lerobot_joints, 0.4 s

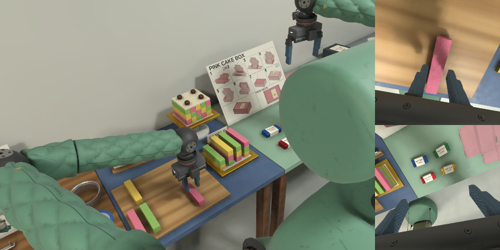R joints 104 62 -93 95 -83 98 -146, 790 -462 1143, 0 0 -100, 0 -100 0, 110. L joints 93 37 -112 116 83 -71 91, 654 80 841, 0 0 -100, 19 -98 0, 34. Torso joints 656. Camera -81 269 1642, 79 -22 -58, -35 -93 -12
{"right_j1.pos": 104.3, "right_j2.pos": 62.2, "right_j3.pos": -92.9, "right_j4.pos": 95.4, "right_j5.pos": -82.7, "right_j6.pos": 98.3, "right_j7.pos": -146.4, "right_grip.pos": 100, "left_j1.pos": 93.5, "left_j2.pos": 36.7, "left_j3.pos": -111.6, "left_j4.pos": 116.1, "left_j5.pos": 83.0, "left_j6.pos": -71.3, "left_j7.pos": 91.0, "left_grip.pos": 31, "t1.pos": 656.5}

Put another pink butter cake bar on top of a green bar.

{"right_j1.pos": 104.4, "right_j2.pos": 62.1, "right_j3.pos": -92.9, "right_j4.pos": 95.4, "right_j5.pos": -82.7, "right_j6.pos": 98.4, "right_j7.pos": -146.3, "right_grip.pos": 100, "left_j1.pos": 92.5, "left_j2.pos": 36.8, "left_j3.pos": -111.9, "left_j4.pos": 115.9, "left_j5.pos": 81.8, "left_j6.pos": -70.5, "left_j7.pos": 91.1, "left_grip.pos": 31, "t1.pos": 656.2}
